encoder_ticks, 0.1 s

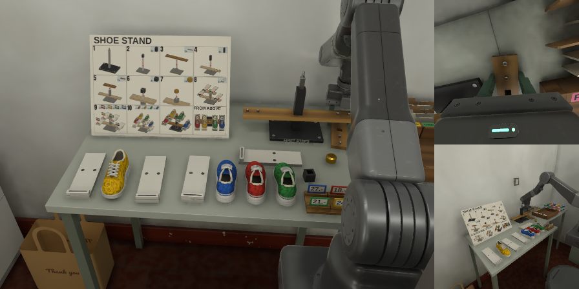R joints 3 69 52 1 58 6, 723 -102 14, 0 1 -100, -16 -99 -1, 49. Torso joints 453. Base. Camera -324 223 687, 80 5 -60, 6 -100 0
2087,2839,2640,2058,2710,2112,49,453,0,0,2048

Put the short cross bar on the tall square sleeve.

2086,2834,2637,2058,2718,2113,38,453,0,0,2048
